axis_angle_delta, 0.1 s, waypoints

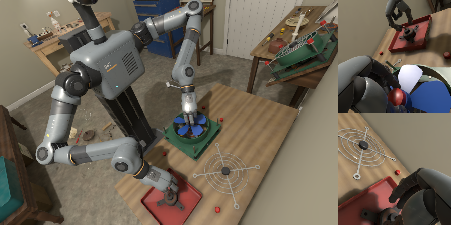R 537 -286 93, 0 -1 -100, 98 21 0, 31, tips 17 23 123, 26 71 125, 6 71 124, -13 40 66. L 465 17 138, 1 0 -100, -61 79 -1, 27, tips 17 -27 123, 26 -70 124, 6 -71 124, -14 -43 56. Base. Camera 773 -376 731, -51 47 -72, 80 57 -20

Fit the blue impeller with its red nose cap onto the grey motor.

right position: 0.0 0.0 0.0; rotation: 0.47 0.71 0.53 0.2; gripper: 3.1; thumb: 0.0 -0.1 -0.1; index: 0.0 0.0 0.0; middle: 0.0 0.1 0.0; ring: 0.0 0.0 0.0
left position: 0.0 0.0 -0.8; rotation: -0.85 -0.53 0.03 0.3; gripper: 1.2; thumb: 0.3 -2.6 -0.9; index: -0.1 1.4 -0.4; middle: 0.0 1.4 -0.5; ring: 0.0 0.0 0.0
base: 0.0 0.0 0.0
